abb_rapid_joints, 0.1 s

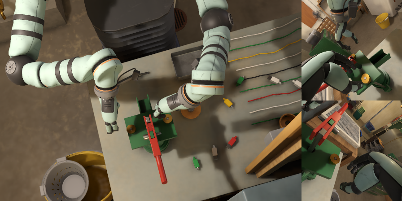R joints 70 42 -45 108 96 -143 133, 537 -142 235, -2 -5 -100, 94 -34 0, 33, tips 13 17 105, 20 62 106, 6 62 106. L joints 76 13 -8 65 110 -131 3, 569 20 278, 0 0 -100, -2 100 0, 30, tips 13 -19 104, 20 -61 105, 5 -62 105. Torso joints 245. Base. Camera 879 -22 1303, -33 0 -94, 26 96 -9
T_ROB_R: MoveAbsJ [70.5,41.8,-44.9,107.6,95.7,-142.8,133.2], vmax, fine, tool0;
T_ROB_R: g_MoveTo 32.6;
T_ROB_R: Set_thumb [12.6,16.9,104.6];
T_ROB_R: Set_index [20.1,62.2,105.7];
T_ROB_R: Set_middle [5.6,62.0,105.5];
T_ROB_L: MoveAbsJ [75.8,12.7,-8.4,65.2,109.7,-131.2,2.8], vmax, fine, tool0;
T_ROB_L: g_MoveTo 30.1;
T_ROB_L: Set_thumb [12.6,-18.9,104.3];
T_ROB_L: Set_index [19.8,-61.5,105.2];
T_ROB_L: Set_middle [5.1,-61.6,104.7];
Set_torso [245.1];
Set_base [0.0,0.0,0.0];

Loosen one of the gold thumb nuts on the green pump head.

T_ROB_R: MoveAbsJ [79.9,38.8,-50.7,98.0,98.8,-142.1,141.0], vmax, fine, tool0;
T_ROB_R: g_MoveTo 33.7;
T_ROB_R: Set_thumb [12.6,15.9,104.7];
T_ROB_R: Set_index [20.0,62.3,105.8];
T_ROB_R: Set_middle [5.6,62.4,105.7];
T_ROB_L: MoveAbsJ [81.3,12.7,-11.4,53.8,118.1,-134.2,-9.5], vmax, fine, tool0;
T_ROB_L: g_MoveTo 33.7;
T_ROB_L: Set_thumb [12.5,-16.1,104.5];
T_ROB_L: Set_index [19.9,-62.6,105.3];
T_ROB_L: Set_middle [5.2,-61.8,104.9];
Set_base [0.1,-0.2,0.0];
